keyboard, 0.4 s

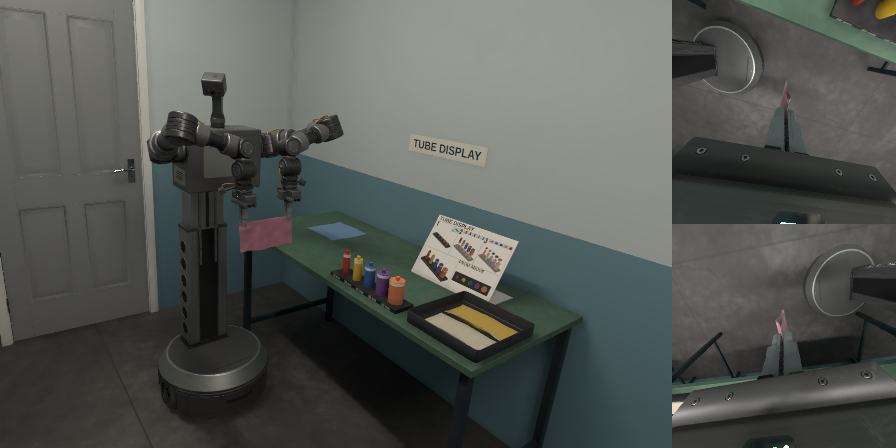R -321 553 1718, 0 100 0, -66 0 76, 3. L -162 554 1855, 0 100 0, 66 0 -75, 2. Base. Camera 1636, 2 30 95, 100 -7 0

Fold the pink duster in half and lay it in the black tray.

R> d1 w1 L> d1 w1 x2 B 0 0 -4.5
